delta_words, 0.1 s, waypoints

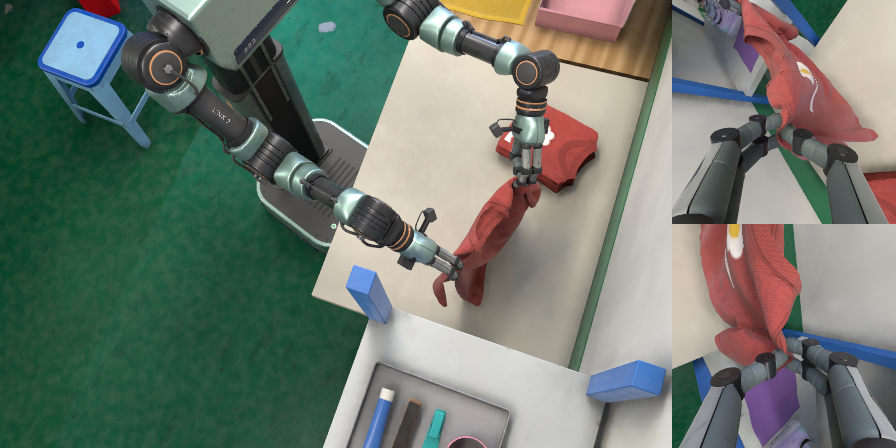R 24 1327 303, 61 74 -28, 65 -67 -35, 0, tips 0 -4 142, 12 7 144, -12 7 145. L 180 1328 495, -11 69 -72, -28 67 69, 0, tips 0 4 142, 12 -8 145, -12 -6 144. Base. Camera 1695, -15 94 30, 99 16 0

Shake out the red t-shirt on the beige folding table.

R right 7 up 5 near 15 tipnear 1 cw 1t500516491i500486494m500485493 L right 8 up 5 near 15 tipaway 0 open 1t500484491i500516493m500513494 B500500500
